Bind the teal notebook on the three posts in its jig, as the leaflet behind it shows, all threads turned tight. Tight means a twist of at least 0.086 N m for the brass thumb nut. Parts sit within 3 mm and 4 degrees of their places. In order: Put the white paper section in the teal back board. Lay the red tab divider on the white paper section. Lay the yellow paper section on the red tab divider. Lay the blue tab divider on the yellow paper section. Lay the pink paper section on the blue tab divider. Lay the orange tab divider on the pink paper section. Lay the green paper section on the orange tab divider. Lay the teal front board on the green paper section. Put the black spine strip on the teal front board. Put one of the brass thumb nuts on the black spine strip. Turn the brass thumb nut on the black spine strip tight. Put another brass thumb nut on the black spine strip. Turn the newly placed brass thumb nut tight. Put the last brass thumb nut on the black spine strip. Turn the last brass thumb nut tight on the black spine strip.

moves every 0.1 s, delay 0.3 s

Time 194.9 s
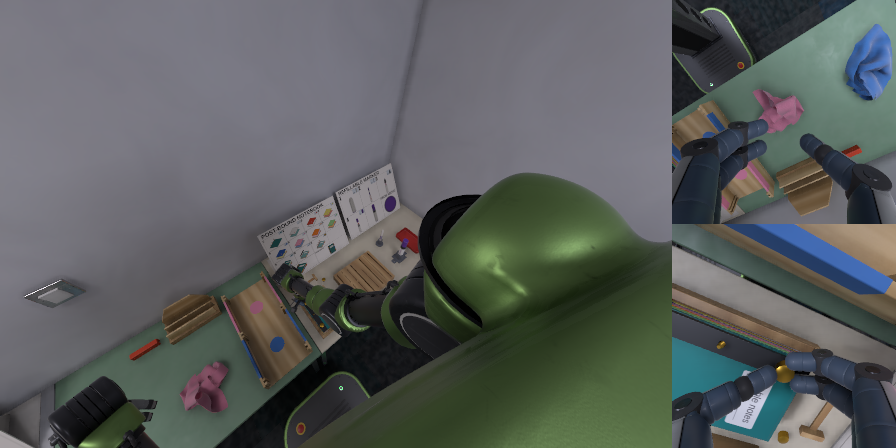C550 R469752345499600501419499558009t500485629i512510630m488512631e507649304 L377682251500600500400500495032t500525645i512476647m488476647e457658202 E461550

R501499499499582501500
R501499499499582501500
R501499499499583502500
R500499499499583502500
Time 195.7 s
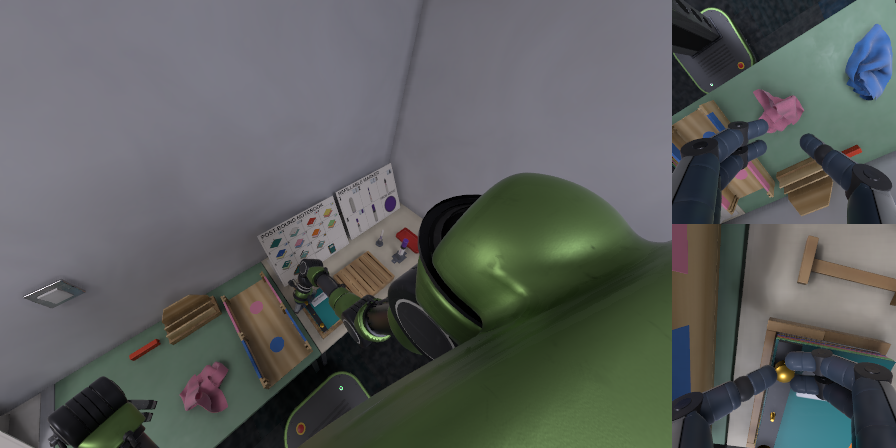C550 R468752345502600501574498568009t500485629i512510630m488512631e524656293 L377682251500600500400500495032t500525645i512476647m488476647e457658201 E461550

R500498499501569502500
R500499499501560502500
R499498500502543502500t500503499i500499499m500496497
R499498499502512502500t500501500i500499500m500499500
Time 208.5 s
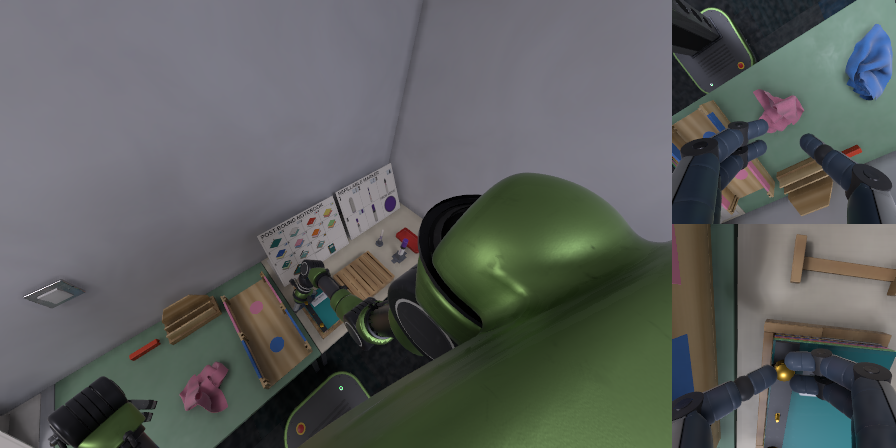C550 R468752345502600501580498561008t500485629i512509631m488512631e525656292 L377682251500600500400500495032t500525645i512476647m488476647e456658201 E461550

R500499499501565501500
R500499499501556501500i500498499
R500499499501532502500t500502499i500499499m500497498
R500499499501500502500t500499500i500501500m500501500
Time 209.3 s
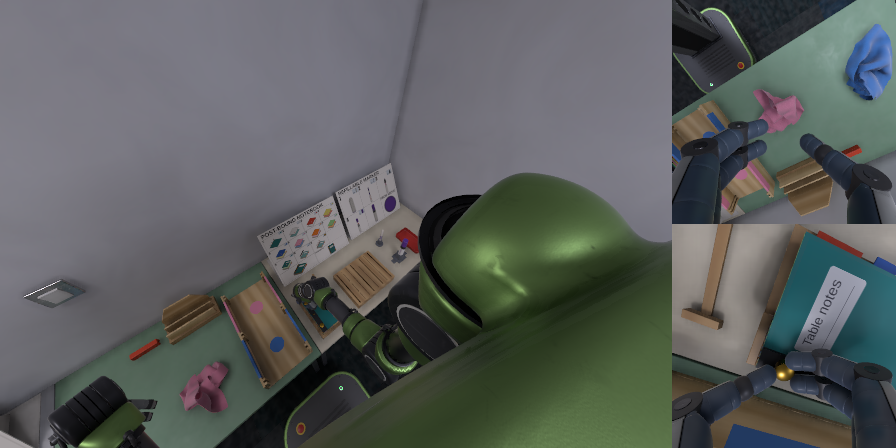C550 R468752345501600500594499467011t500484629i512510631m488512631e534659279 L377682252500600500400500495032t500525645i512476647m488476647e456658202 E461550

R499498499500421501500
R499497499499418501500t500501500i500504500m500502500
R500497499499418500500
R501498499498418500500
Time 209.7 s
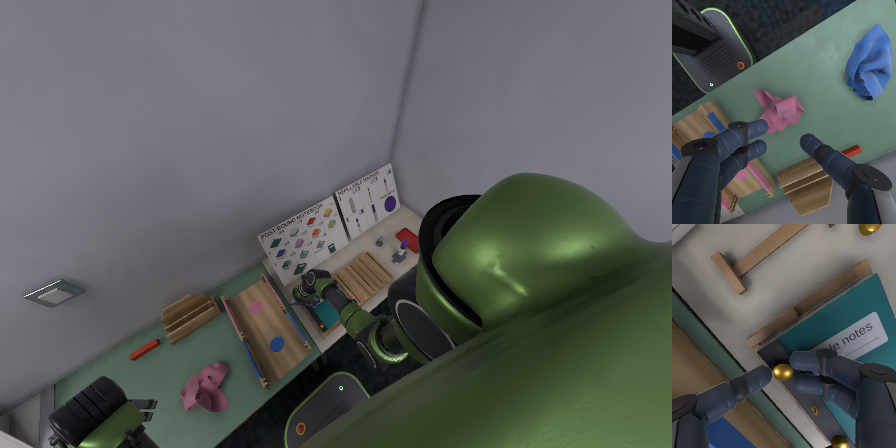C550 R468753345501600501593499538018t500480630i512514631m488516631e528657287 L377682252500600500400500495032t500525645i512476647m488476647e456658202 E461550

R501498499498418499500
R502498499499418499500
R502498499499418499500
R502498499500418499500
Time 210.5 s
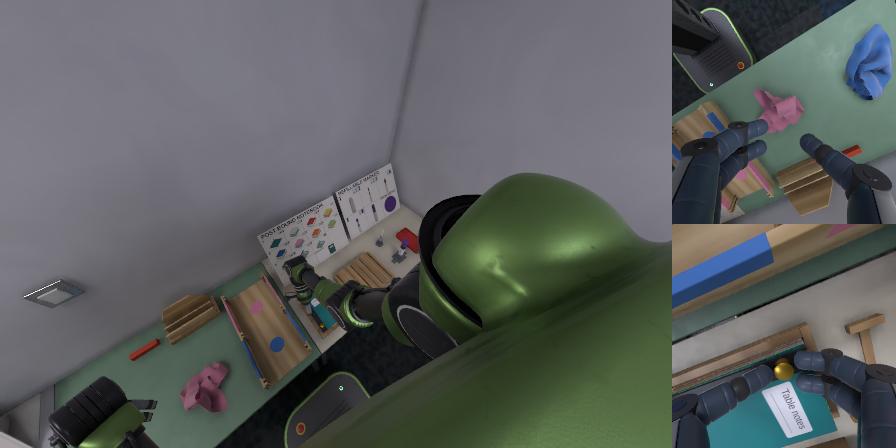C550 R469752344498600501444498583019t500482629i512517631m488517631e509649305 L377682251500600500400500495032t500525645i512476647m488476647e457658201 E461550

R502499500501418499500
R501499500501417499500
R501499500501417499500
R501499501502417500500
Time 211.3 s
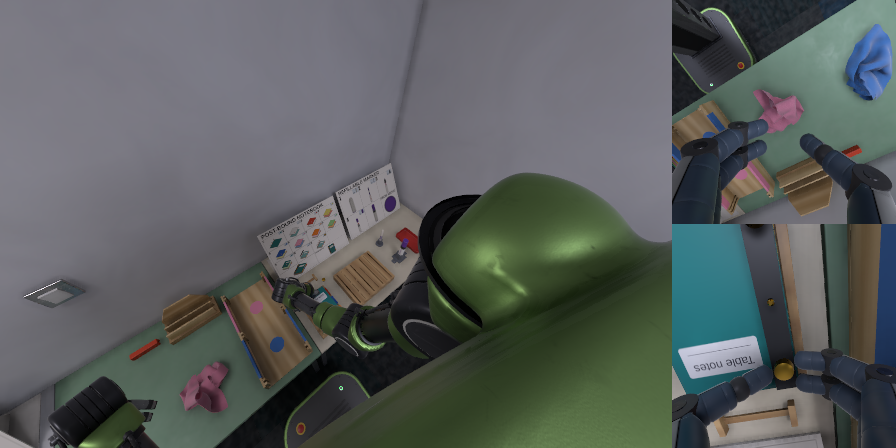C550 R469752345500600498431499428019t500482629i512517631m488517631e519656288 L377682251500600500400500495032t500525645i512476647m488476647e457658201 E461550

R500499500502431501500
R500499500502440502500t500505500i500495500m500495500
R500499500502452502500t500499500i500495500m500495500
R499499500502468502500i500495500m500495500
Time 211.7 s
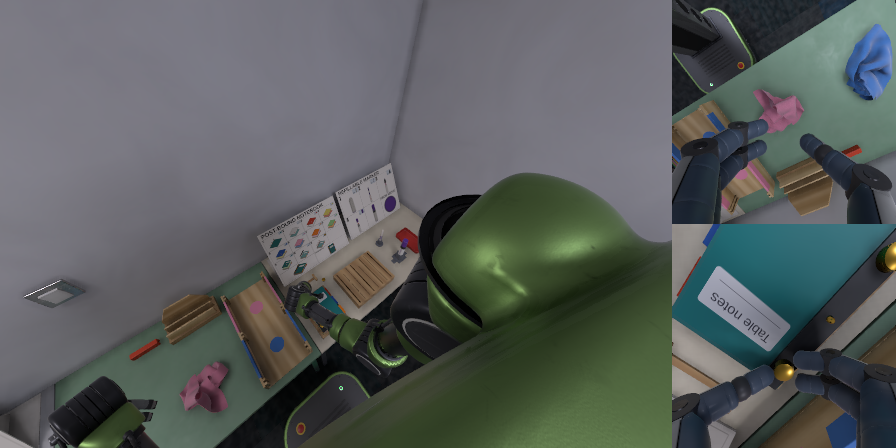C550 R469752345502600498509498400013t500484630i512514631m488514631e530658280 L377682252500600500400500495032t500525645i512476647m488476647e456658202 E461550

Ri500495500m500500499
Ri500497499
Rt500503498i500498498m500498498
Rt500506497i500497497m500496498
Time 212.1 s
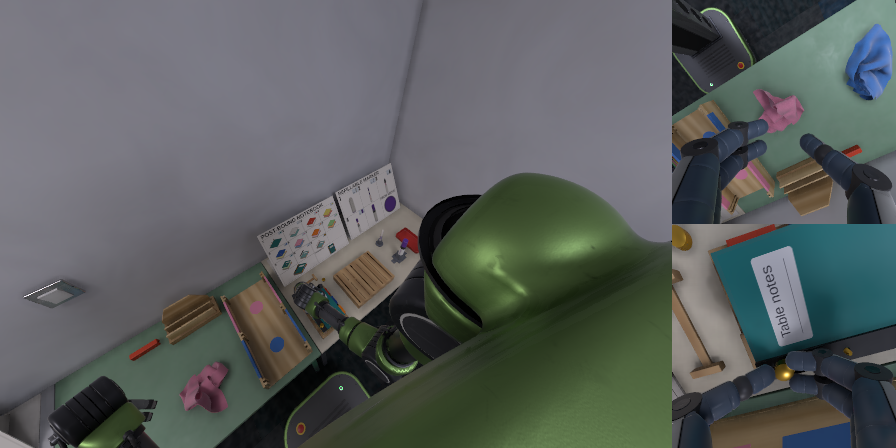C550 R468752345501600500549499413010t500483630i512510631m488511631e534659277 L377682252500600500400500495032t500525645i512476647m488476647e456658202 E461550

R500500501500501501500t500507497i500495497m500495499
R501499500500512501500t500505498m500495498
R501500500500527500500i500494497m500494498
R501500500500541500500
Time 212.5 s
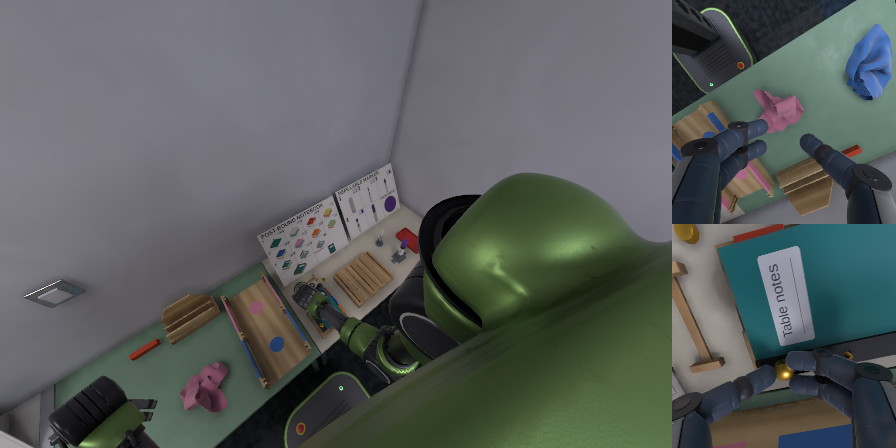C550 R468752345501600500550500414008t500486629i512511631m488511630e534659277 L376682252500600500400500495032t500525645i512476647m488476647e456658202 E461550

R501500500500554500500
R501500500500565500500
R501500500501574500500
R501500501501579499500
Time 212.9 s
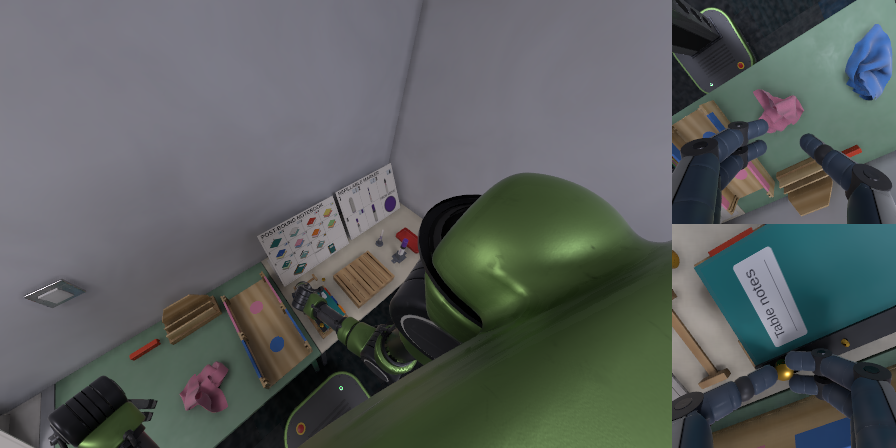C550 R468752345500600499517499401008t500486629i512510631m488511631e532658279 L376682252500600500400500495032t500525645i512476647m488476647e456658202 E461550

R501500501501582499500
R502500500500582499500
R502500500500582499500
R502500500499582499500
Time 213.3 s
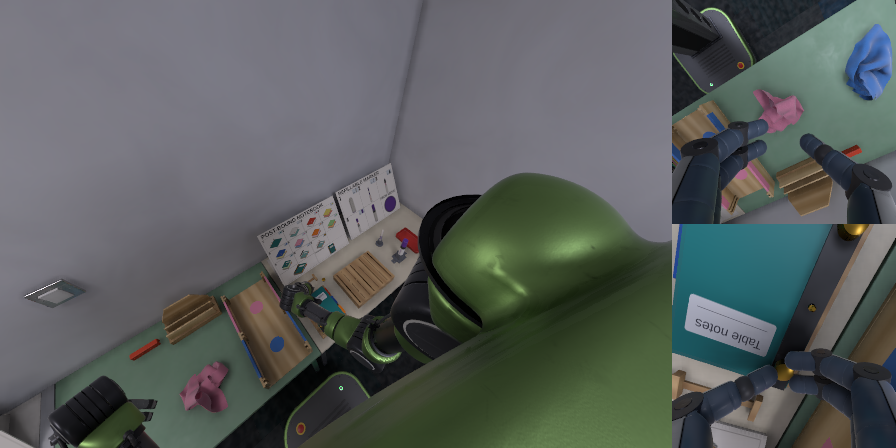C550 R468752345499600500440499420008t500486629i512510631m488511631e521657287 L377682252500600500400500495032t500525645i512476647m488476647e456658202 E461550

R502500500499582499500
R502500500498582499500
R502500499498582499500
R502499499498582500500
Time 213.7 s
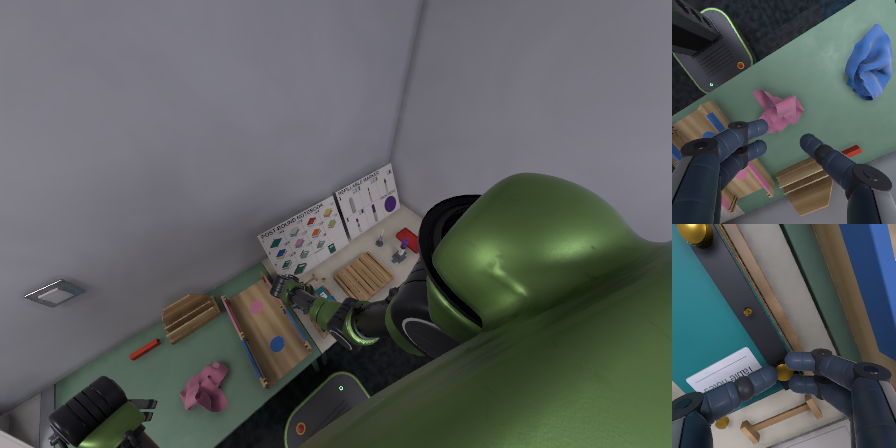C550 R469752345499600501400499496008t500486629i512510631m488511631e510652297 L377682252500600500400500495032t500525645i512476647m488476647e457658202 E461550

R502499498498582500500t500503499m500494497
R502499498498582500500
R501500498498582501500
R501500498499582501500
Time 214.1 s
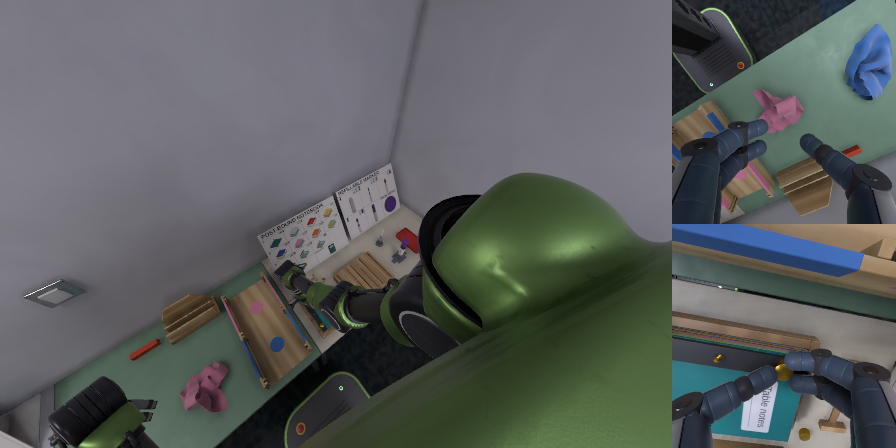C550 R469752345500600502434499575008t500486629i512509631m488511631e508649305 L377682251500600500400500495032t500525645i512476647m488476647e457658201 E461550

R501499498499582501500
R501499498499582501500
R500499498499582502500
R500499498499583502500
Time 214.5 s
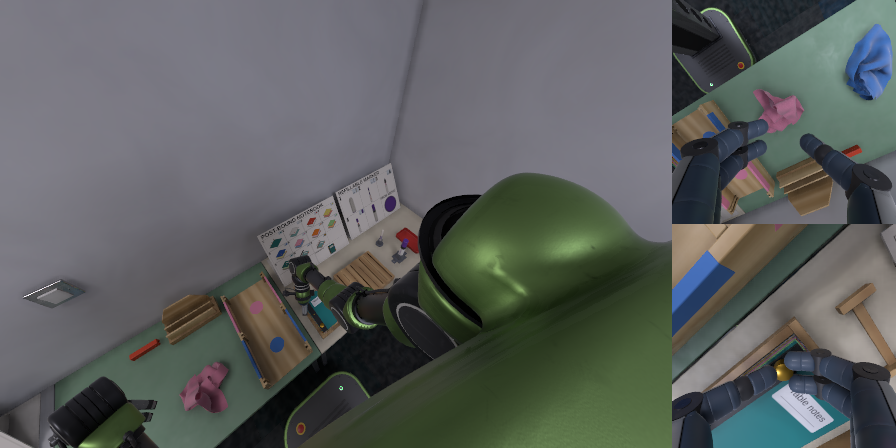C550 R469752345501600502516498599008t500485629i512509631m488511631e516652302 L377682251500600500400500495032t500525645i512476647m488476647e457658201 E461550

R500499498500583502500
R500499498500583502500t500503500m500493496
R499499499501577502500
R499499499501569502500
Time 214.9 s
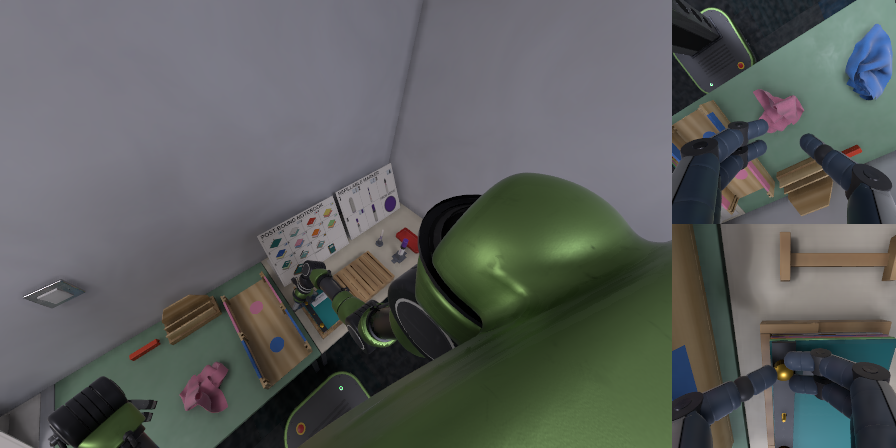C550 R469752345502600500587498550008t500485629i512509631m488511631e526657290 L377682251500600500400500495032t500525645i512476647m488476647e456658201 E461550

R500499499501561502500
R499499499501547502500t500501499i500498498m500497498
R498499499502529502500t500500499i500501500m500501500
Rt500498500i500502500m500501500
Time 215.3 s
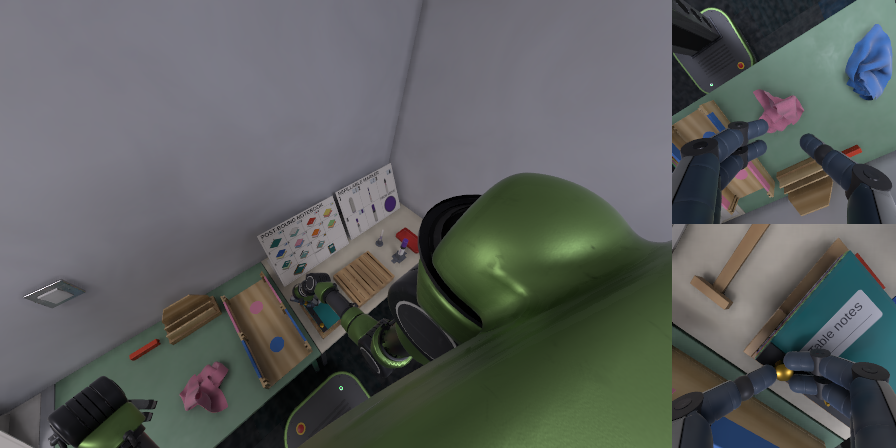C550 R469752345502600499597498474008t500485630i512508631m488511631e533658280 L377682252500600500400500495032t500525645i512476647m488476647e456658202 E461550

R499499499501505501500t500497500i500504500m500502500
Rt500495500i500505500m500503499
Ri500509500m500506499
Rt500499500m500504500
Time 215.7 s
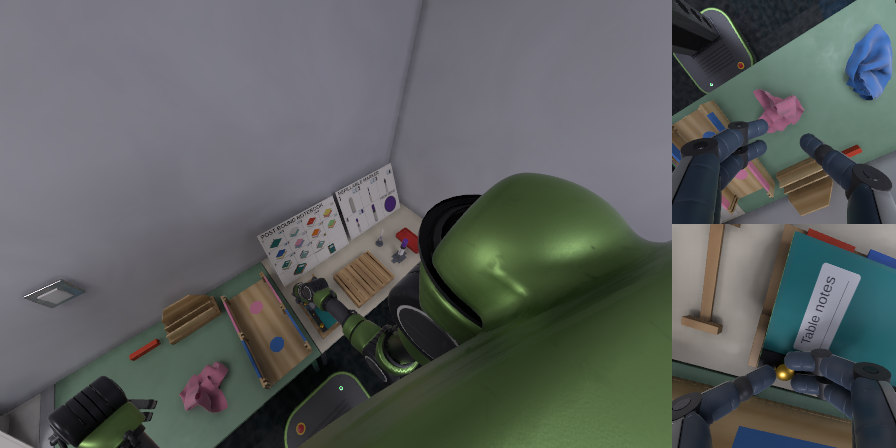C550 R468752345500600500587500451011t500483629i512510631m488513631e534659278 L376682251500600500400500495032t500525645i512476647m488476647e456658201 E461550

Ri500504500
R501500500500490500500
R501499500500474500500
R501499500500459500500
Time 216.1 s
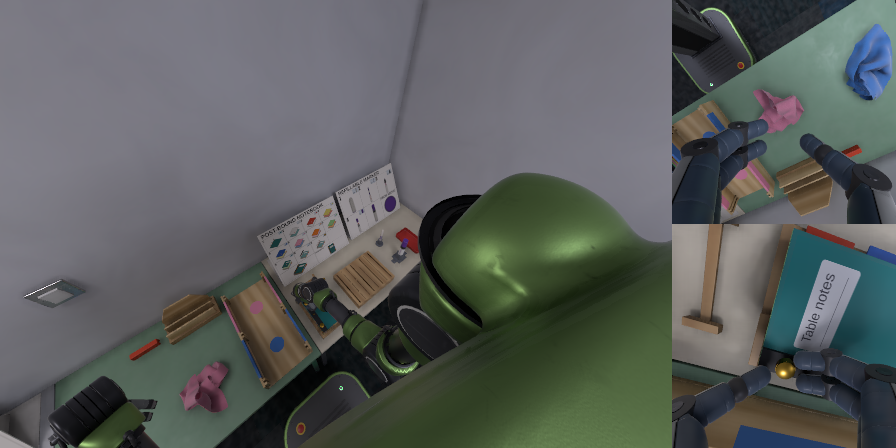C550 R468752345500600500587500450020t500480629i512518631m488518631e535659278 L377682252500600500400500495032t500525645i512476647m488476647e456658202 E461550

R500499499500445500500
R499499499500434501500
R499498499500425501500
R499497500500421502500
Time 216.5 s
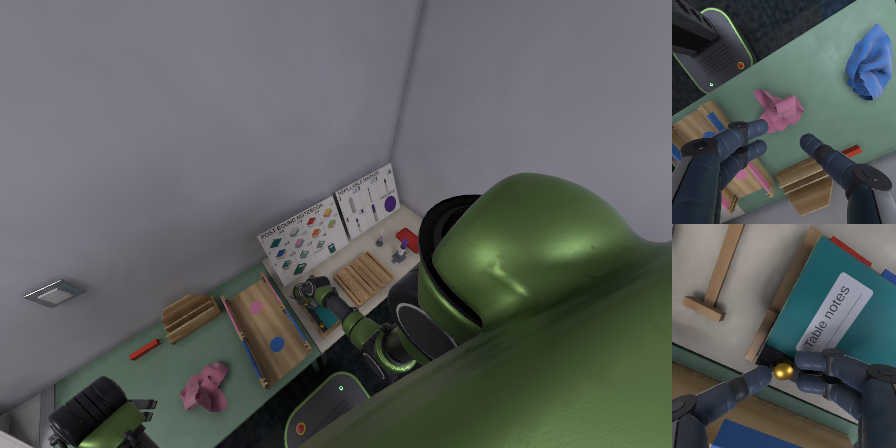C550 R469752345501600500599499483020t500481629i512518631m488518631e533658280 L377682252500600500400500495032t500525645i512476647m488476647e456658202 E461550

R500497500499419501500
R500498500499418500500
R501498499499418500500
R501498499499418499500
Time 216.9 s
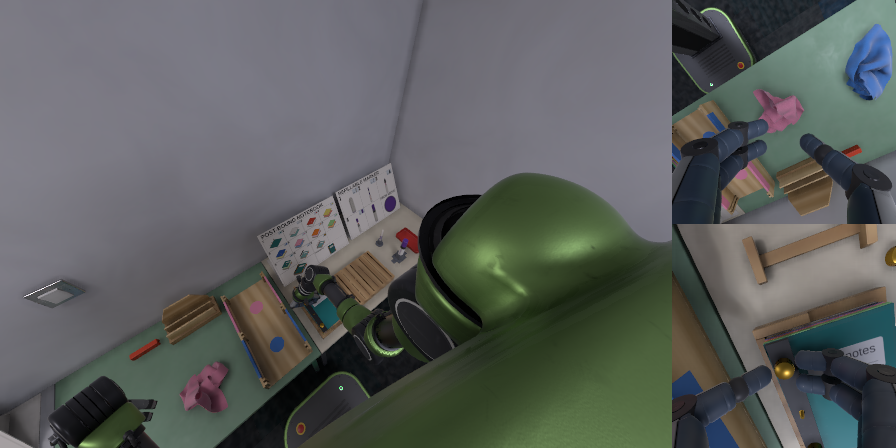C550 R468752345500600501579499561020t500481629i512518631m488518631e526657291 L377682251500600500400500495032t500525645i512476647m488476647e456658201 E461550

R502498498499419499500
R502498498499419498500
R502499499500419498500
R502499499500418498500
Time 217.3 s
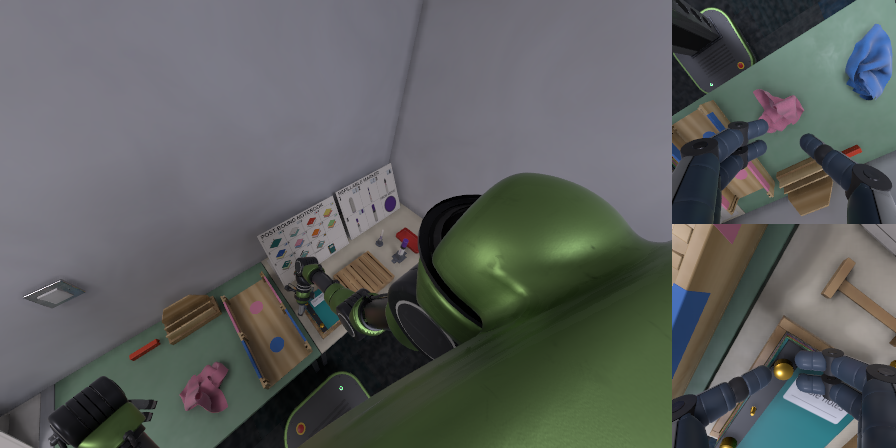C550 R468752344499600501502499600020t500481629i512518631m488518631e515652303 L377682251500600500400500495032t500525645i512476647m488476647e456658201 E461550

R501499500501418498500
R502498500501418498500
R501498500501418499500
R502499500501418499500
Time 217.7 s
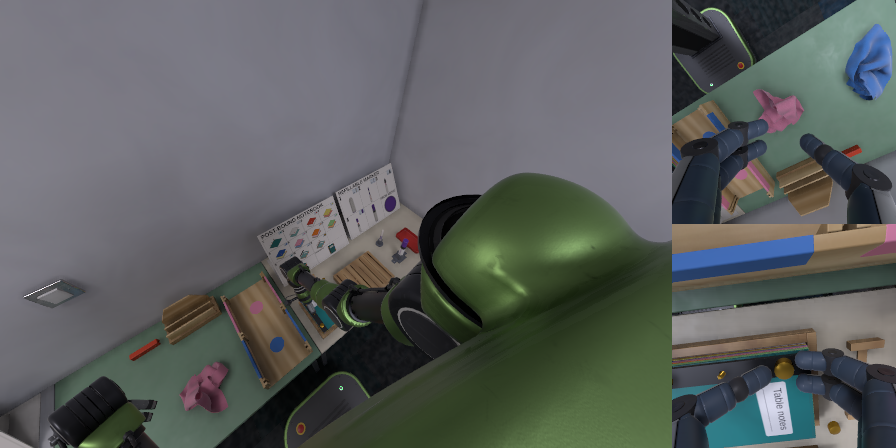C550 R469752344499600500424499565020t500481629i512518631m488518631e508649304 L377682251500600500400500495032t500525645i512476647m488476647e457658201 E461550

R501499500501418499500
R502499501502418499500
R501499501502418500500
R501499501502418500500
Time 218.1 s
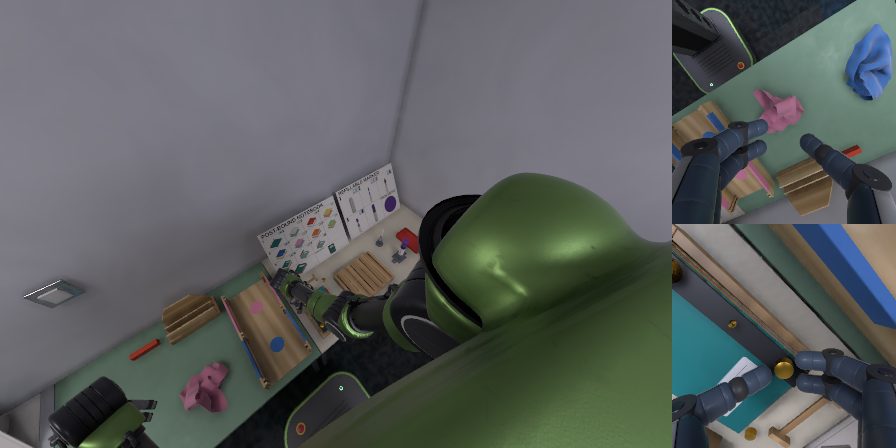C550 R469752344499600499401499483020t500481629i512518631m488518631e511653296 L377682251500600500400500495032t500525645i512476647m488476647e457658201 E461550

R500499500502418500500
R500499500502418501500
R500499500502423501500
R500498500502432502500
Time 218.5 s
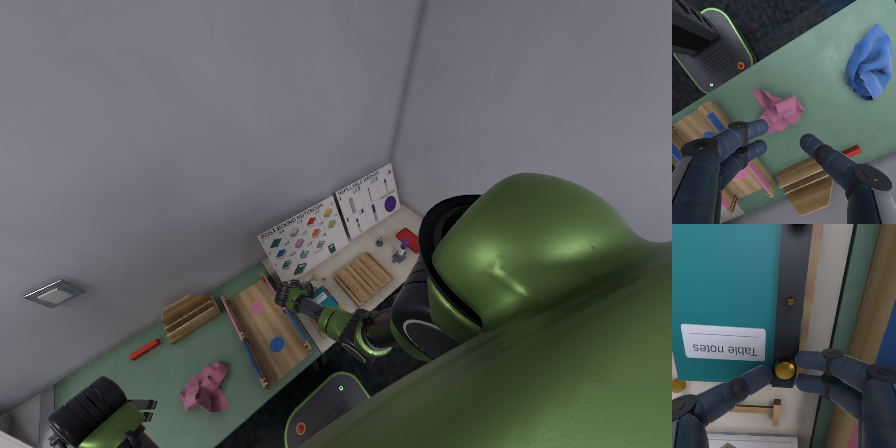C550 R469752345500600498451498413020t500481629i512518631m488518631e523657285 L377682251500600500400500495032t500525645i512476647m488476647e456658201 E461550

R500498501502440502500
R499498501502453502500
R500498502502470502500
hold
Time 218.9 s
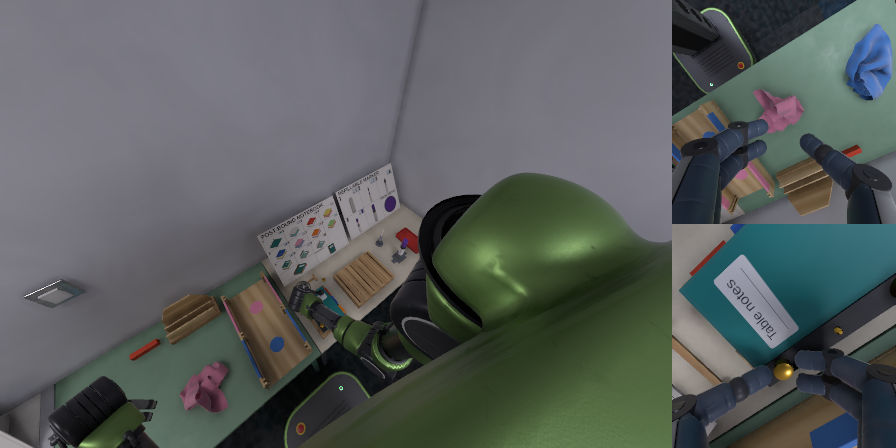C550 R468752345501600498526498404020t500481629i512518631m488518631e532658279 L377682252500600500400500495032t500525645i512476647m488476647e456658202 E461550

hold
hold
hold
R500503499
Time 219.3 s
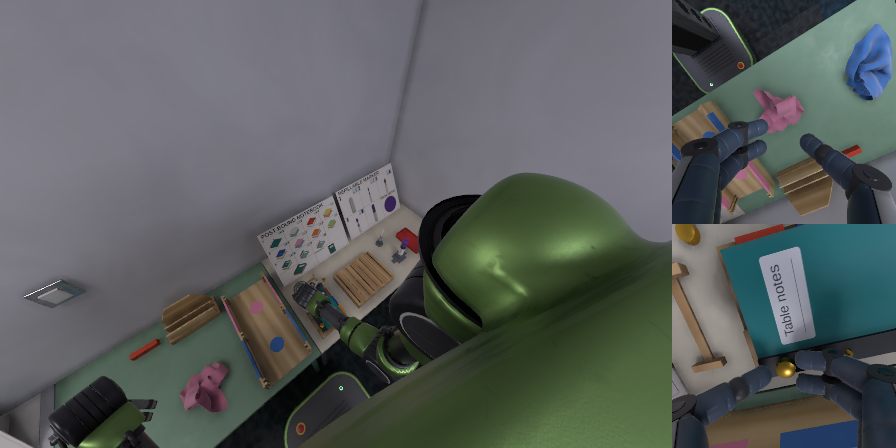C550 R468752345500600500551500414020t500481629i512518631m488518631e534659277 L377682252500600500400500495032t500525645i512476647m488476647e456658202 E461550

R500505499t500504500i500495500m500496500
R500505499t500505500m500495500
Rt500505500i500495500m500495500
Rt500505501i500495500m500495500
Rt500504501i500495500m500499500
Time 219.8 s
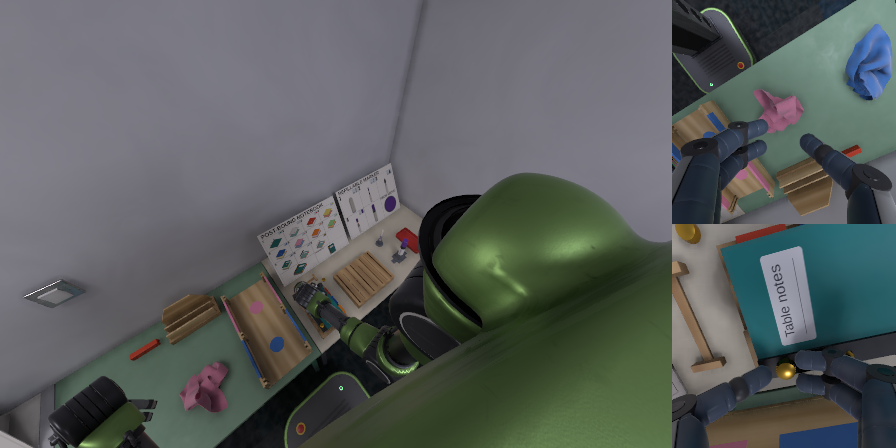C550 R468753345500600500551500414016t500483629i512516631m488516631e534659277 L377682252500600500400500495032t500525645i512476647m488476647e456658202 E461550

Rt500502499i500497498m500497498
Rt500507494i500493495m500493495
Rt500512490i500489492m500489493
R501501499500503500500t500513491i500489493m500488494
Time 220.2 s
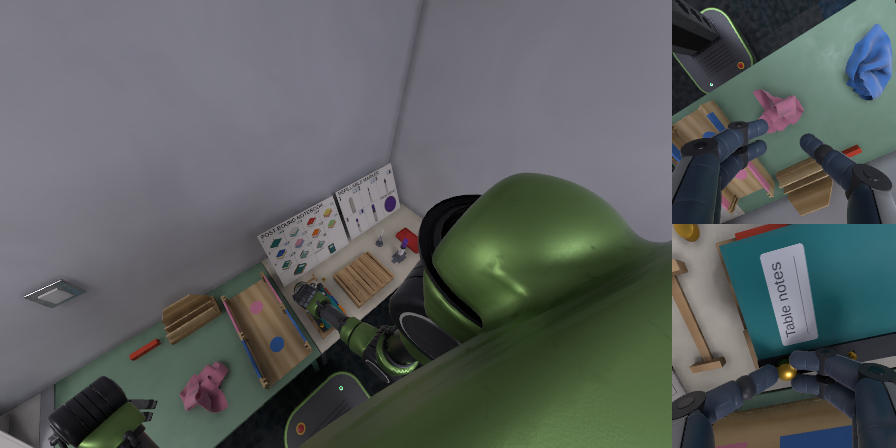C550 R468753345500600500551500414009t500487630i512513632m488513632e534659278 L377682252500600500400500495032t500525645i512476647m488476647e456658202 E461550

R501500499500514500500i500488493m500488494
R501500499500528500500t500511494
R501500499500539500500t500510495
R501501499500545500500t500507498i500489493
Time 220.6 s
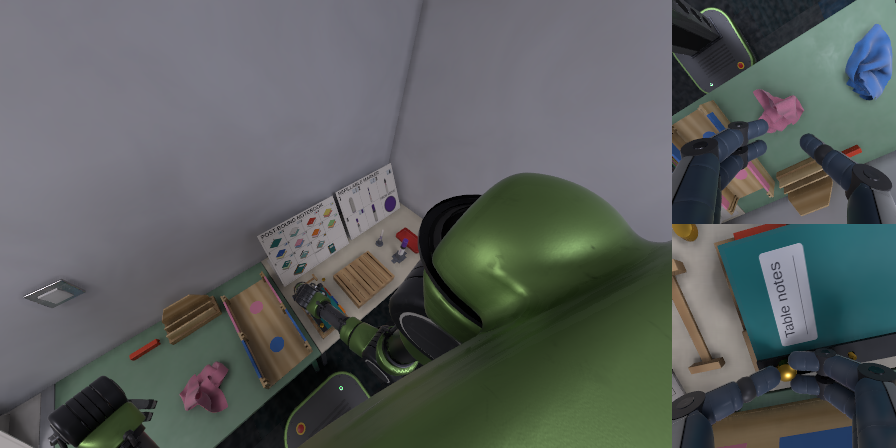C550 R468753345500600500549500413007t500489626i512512631m488512630e534659278 L377682252500600500400500495032t500525645i512476647m488476647e456658202 E461550

R501501499501547500500
R501501499501548500500
R501501499501548500500t500508497i500488492m500487492
R501501499500548500500
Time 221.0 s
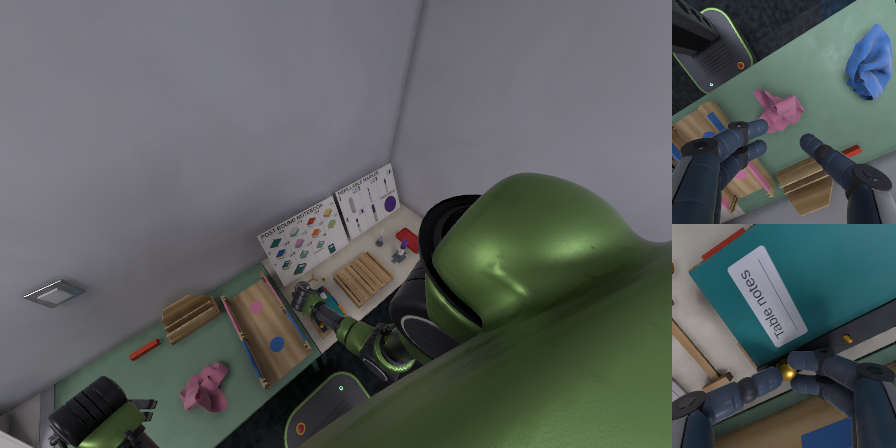C550 R468753345500600499513499401005t500490625i512512631m488512631e530658280 L377682252500600500400500495032t500525645i512476647m488476647e456658202 E461550

R501501500500547500500t500509497i500487491
R501501499500545499500
R501501499500533499500
R501501499500520499500
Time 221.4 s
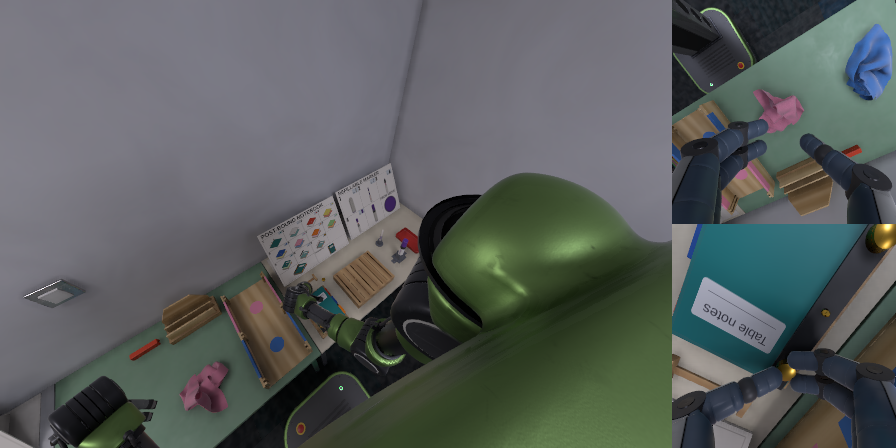C550 R469753345499600500462500407005t500490625i512512631m488512631e524657284 L377682252500600500400500495032t500525645i512476647m488476647e456658202 E461550

Rt500508498m500486491
hold
hold
Ri500487489m500485490
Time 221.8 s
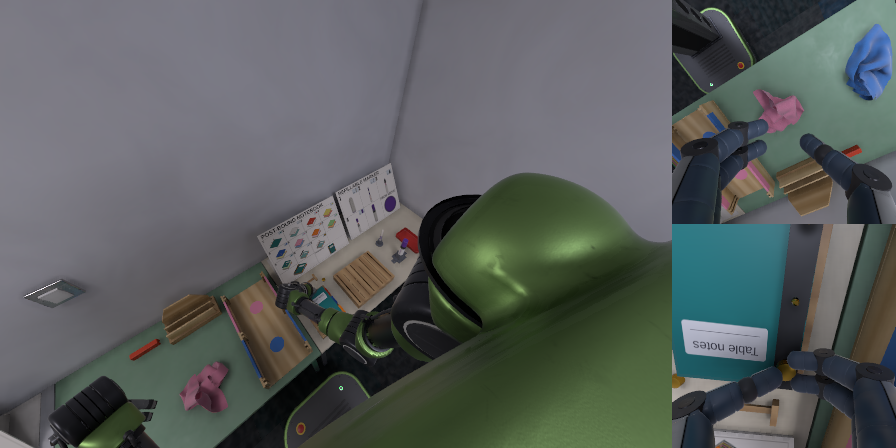C550 R469753345500600501434501425005t500490625i512512632m488513631e519656287 L377682252500600500400500495032t500525645i512476647m488476647e456658202 E461550

Rt500504499i500493495m500492495
Rt500500499i500501500m500499500
Rt500498500i500502500m500501500
Rt500497500i500503500m500503500
Rt500496501i500505500m500505500
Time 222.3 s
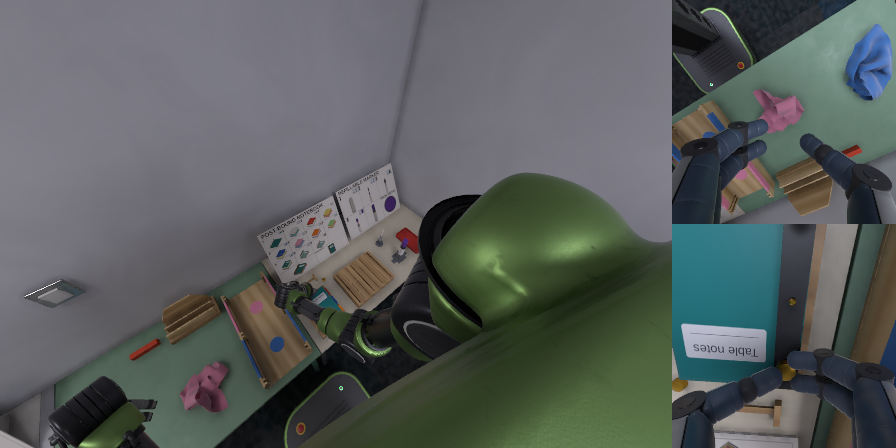C550 R469753345501600501433501426005t500490626i512512632m488513631e519656288 L377682252500600500400500495032t500525645i512476647m488476647e456658202 E461550

R501501500t500495501
Rt500496501i500504500m500503500
Rt500497501i500504501
R500499500500488501500t500500501
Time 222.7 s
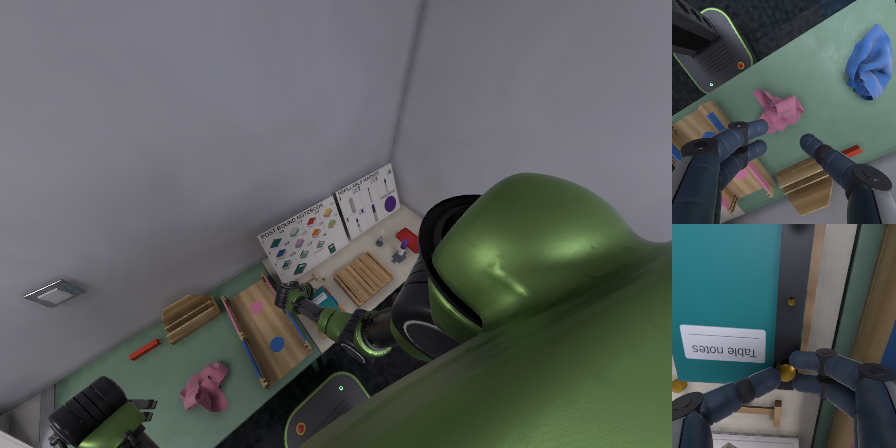C550 R469753345500600501433501426011t500487625i512515631m488516631e519656288 L377682252500600500400500495032t500525645i512476647m488476647e456658202 E461550

R500496500500465501500t500502500
R500495499500443500500t500502500
R501496499500430500500i500502501
R501497500501429500500t500499501i500501499
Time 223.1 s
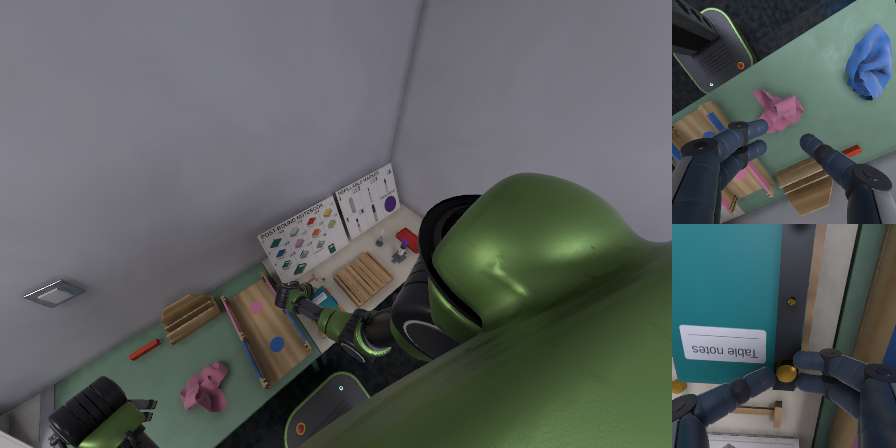C550 R469753345500600500437500423017t500484626i512517631m488518631e521657286 L377682251500600500400500495032t500525645i512476647m488476647e456658201 E461550

R500499500501434501500t500497502i500500499
R500499501502441501500t500496503i500499499m500500499
R499500501502454502500
R500502501502471502500
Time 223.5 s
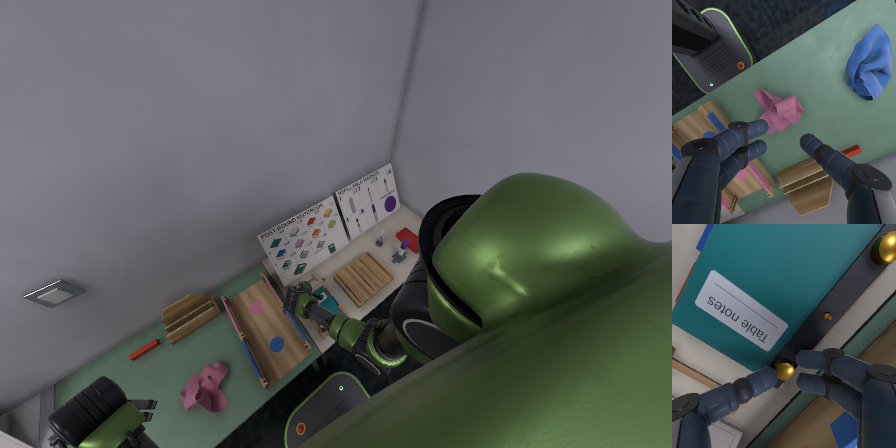C550 R469752345501600498502498400016t500485626i512519631m488518631e531658280 L377682251500600500400500495032t500525645i512476647m488476647e456658202 E461550

R500503501t500504501i500494500m500495500
hold
Rt500505500i500495500m500495500
Rt500505501i500494500m500495500
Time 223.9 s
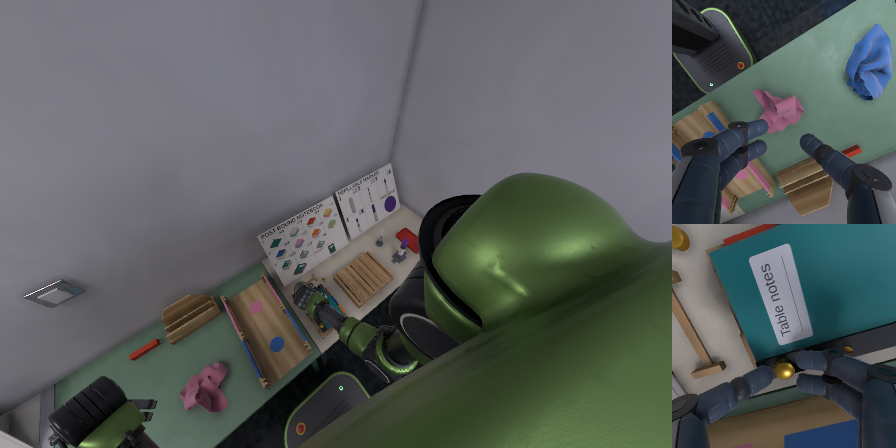C550 R468753345500600500548500412019t500482629i512518631m488518631e534659277 L377682252500600500400500495032t500525645i512476647m488476647e456658202 E461550

Rt500500501i500499499m500495500
Rt500502498i500497497m500498498
Rt500508494i500492495m500494495
Rt500514490i500489493m500490493
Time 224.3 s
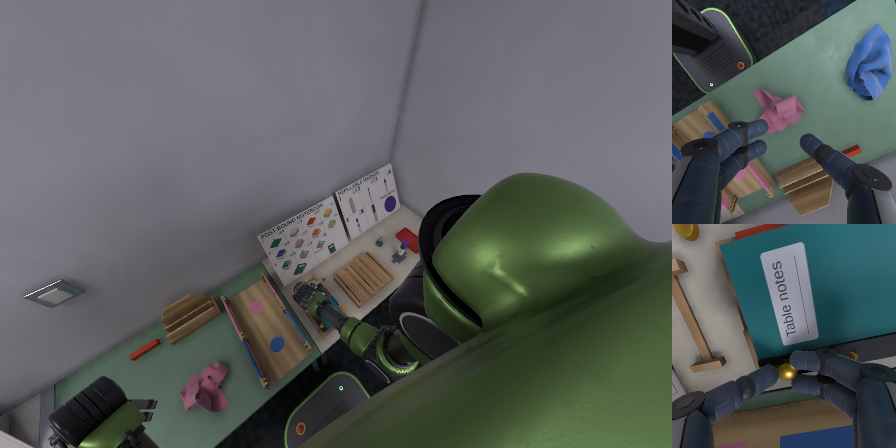C550 R468753345499600500550501414009t500487630i512514632m488513631e534659277 L377682252500600500400500495032t500525645i512476647m488476647e456658202 E461550

R501500499500508499500i500488494m500489494
R502500499499521499500
R502501499500534500500t500510495m500489493
R502501499500543500500t500508496i500487492m500488492
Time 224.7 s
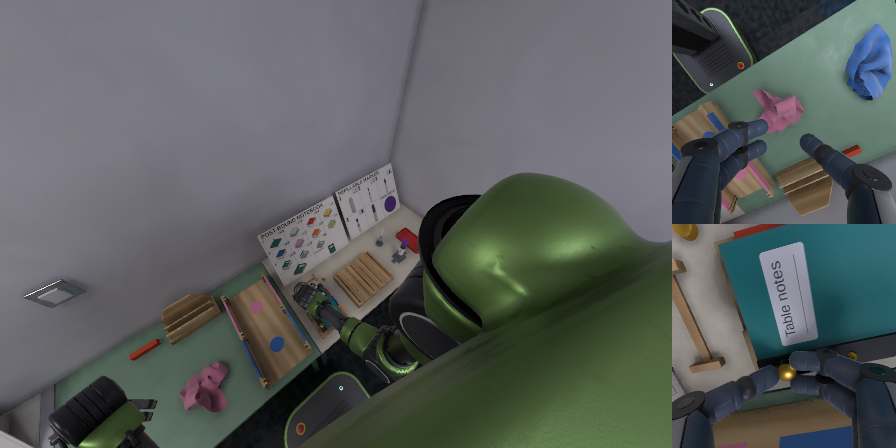C550 R468753345499600500550500414007t500489627i512513630m488512630e534659277 L377682252500600500400500495032t500525645i512476647m488476647e456658202 E461550

R502501499500547500500t500509497m500487492
R501502499500548500500
R501502499500548500500
R501502499500548500500m500485491
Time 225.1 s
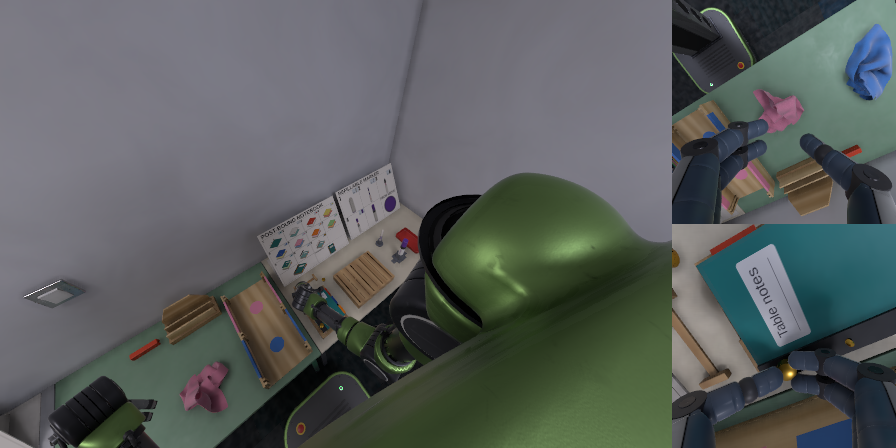C550 R468753345500600500519500402005t500490625i512512631m488513631e531658279 L377682252500600500400500495032t500525645i512476647m488476647e456658202 E461550

R500502499500549500500
R500502499500549500500t500508498m500483489
R499502499500541499500
R499502499500527499500
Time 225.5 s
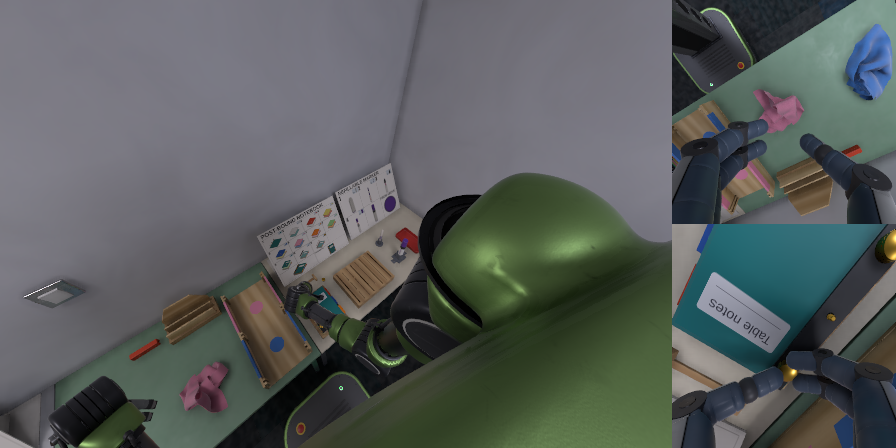C550 R469753345499600500469500405004t500491625i512510631m488515632e525658284 L376682252500600500400500495032t500525645i512476647m488476647e456658202 E461550

hold
Rt500507499i500495496m500482488
hold
hold
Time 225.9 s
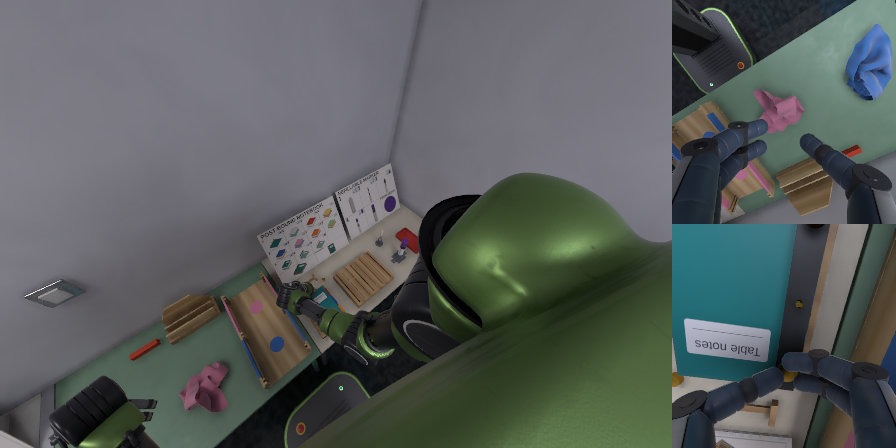C550 R469753345500600500435500424003t500491625i512507629m488515632e519656288 L376682252500600500400500495032t500525645i512476647m488476647e456658202 E461550

Rt500505499i500496497m500485491
Rt500502500i500499499m500495497
Rt500499500i500501500m500501500
Rt500498500i500503500m500502500
Rt500496500i500504500m500504500
Rt500495501i500506501m500505500
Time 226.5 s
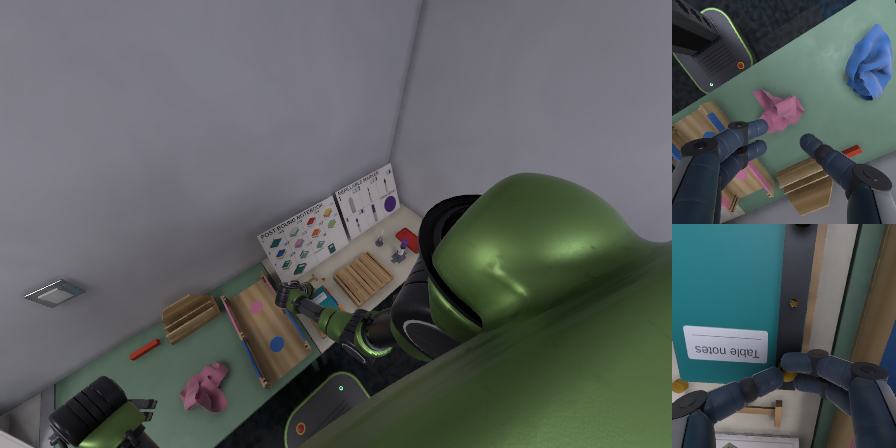C550 R469753345500600500433500426003t500491625i512506629m488515632e519656288 L376682252500600500400500495032t500525645i512476647m488476647e456658202 E461550

Rt500495502i500507502
Rt500496502i500507503m500501500
R499499501501497500500t500497501i500506502
R500497500501477500500t500498501
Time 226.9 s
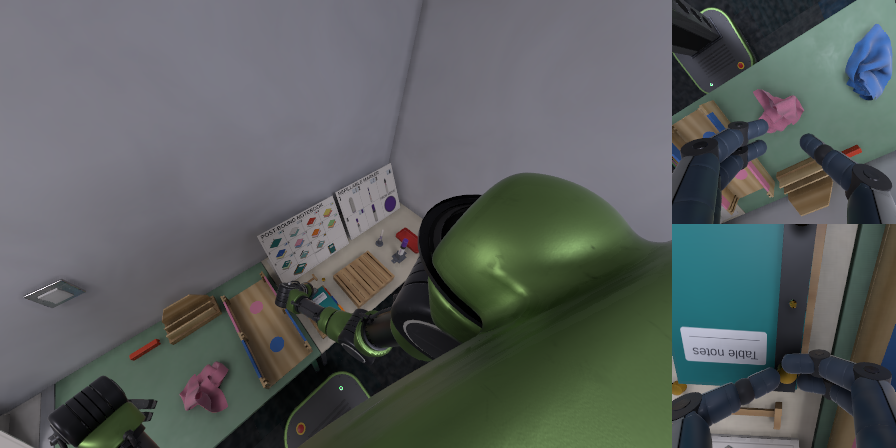C550 R469753345500600499433500426011t500486625i512510627m488520632e519656288 L376682252500600500400500495032t500525645i512476647m488476647e456658202 E461550

R500495500500454501500t500501500i500499500
R501495499500435500500t500501501i500502500
R501496500501428501500t500499502i500503501m500499499
R501498500502431501500t500497503
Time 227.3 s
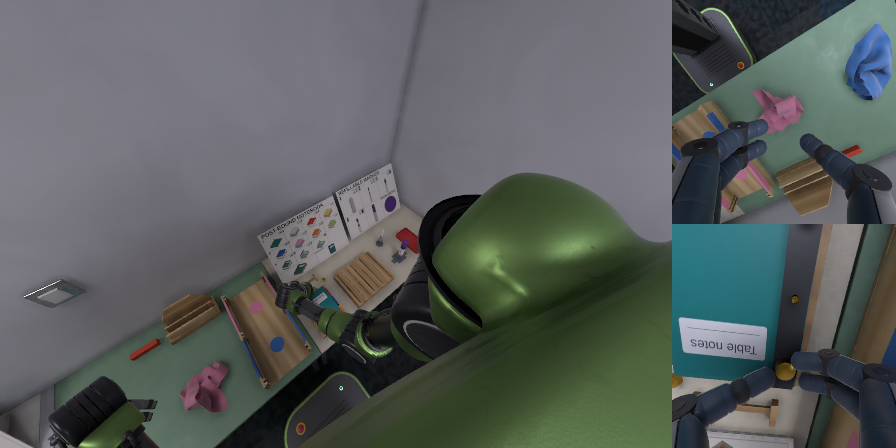C550 R469753345500600499447500415016t500484626i512515629m488520632e522657285 L377682251500600500400500495032t500525645i512476647m488476647e457658201 E461550

R501500500502438501500m500499499
R500500501502446501500
R500501502502463501500t500499501m500499500
R500502502501479501500t500503501i500496501m500496500
